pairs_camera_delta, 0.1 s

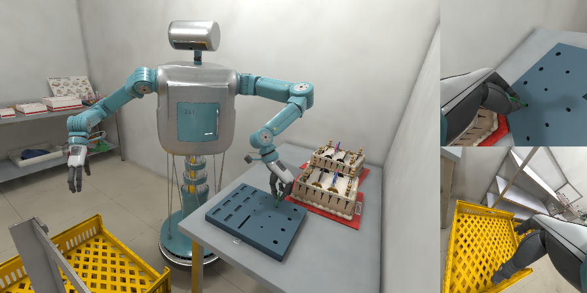R -532 133 840, -5 92 38, 19 38 -90, 96, tips 15 -12 123, 21 106 124, 4 106 125. L 214 184 788, -5 92 38, -81 -26 52, 0, tips 15 -37 124, 17 -54 125, 6 -44 70. Base. Camera 506, 5 -92 -38

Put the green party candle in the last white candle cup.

R: position x=+0 y=+0 z=+0 | L: position x=+6 y=-37 z=-11 rotation rx=+0.1 ry=+0.0 rz=+0.0 thumb thumb_x=+1 thumb_y=-9 thumb_z=-3 index index_x=+2 index_y=+10 index_z=-3 middle middle_x=+0 middle_y=+0 middle_z=-3 | base forward=+0 left=+0 turn_left=+0.0
